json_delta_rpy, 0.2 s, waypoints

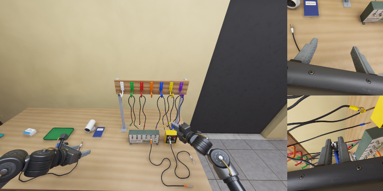R 646 -203 241, 86 46 -23, -19 -13 -97, 14. L 492 348 209, 67 -23 -71, -33 -95 0, 75. Base. Head 0 31. Camera 140 0 787, 85 0 -52, 0 -100 0

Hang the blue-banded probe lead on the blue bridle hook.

{"right": {"position": {"x": 31.3, "y": 14.0, "z": -34.7}, "rotation": {"roll": 3.5, "pitch": 4.5, "yaw": -0.4}, "grip": 0.00}, "left": {"position": {"x": 0.1, "y": 0.0, "z": -0.1}}, "head": {"pan": -0.2, "tilt": 0.1}}
